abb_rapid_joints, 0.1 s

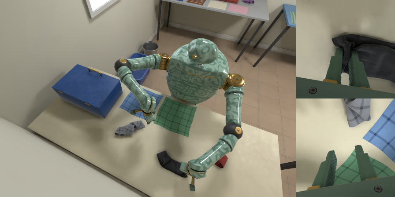R joints 126 39 -107 106 -106 99 -105, 510 -176 144, 0 0 -100, -67 -75 0, 32. L joints 92 16 -78 49 112 -105 66, 670 158 16, 0 -7 -100, 2 -100 7, 12. Torso joints 203. Base. Camera 858 -20 960, -51 -23 -83, -42 91 1
T_ROB_R: MoveAbsJ [125.6,39.4,-107.2,106.2,-106.2,99.1,-105.2], vmax, fine, tool0;
T_ROB_R: g_MoveTo 32.1;
T_ROB_L: MoveAbsJ [92.2,16.1,-78.2,49.4,111.9,-104.7,66.2], vmax, fine, tool0;
T_ROB_L: g_MoveTo 12.2;
Set_torso [202.9];
Set_base [0.0,0.0,0.0];

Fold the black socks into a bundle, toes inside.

T_ROB_R: MoveAbsJ [125.6,39.3,-107.2,106.0,-106.1,99.1,-105.4], vmax, fine, tool0;
T_ROB_L: MoveAbsJ [92.0,15.7,-78.4,49.1,111.6,-104.6,66.3], vmax, fine, tool0;
T_ROB_L: g_MoveTo 10.7;
Set_base [-0.1,0.0,0.0];
